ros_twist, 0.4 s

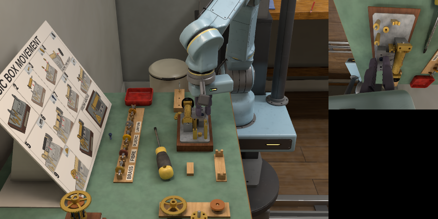R 518 -142 68, -1 0 -100, 25 -97 0, 13. Base. Camera 1441 -172 641, -85 -6 -52, -5 100 -4

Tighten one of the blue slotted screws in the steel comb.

twist: {linear: {x: 0.001, y: -0.004, z: 0.020}, angular: {x: 0.00, y: 0.00, z: 0.00}}
gripper: {position: 0.022}
cmd_vel: {linear: {x: 0.000, y: 0.000}, angular: {z: 0.000}}
